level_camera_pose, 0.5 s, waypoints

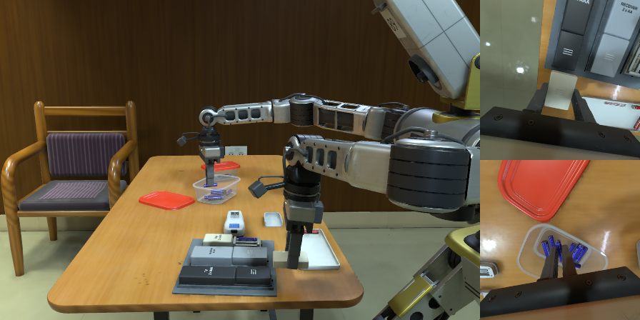R -96 384 1314, 0 100 0, -25 0 97, 9. L 100 374 768, -10 99 1, 4 0 100, 45. Base. Camera 438, 0 23 97, 100 0 0
R476596579500600500475500597009 L525593442490599501504500600045 B500500500

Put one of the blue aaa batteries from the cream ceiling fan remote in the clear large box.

R476602579500600500474500597007 L525594442490599501504500600035
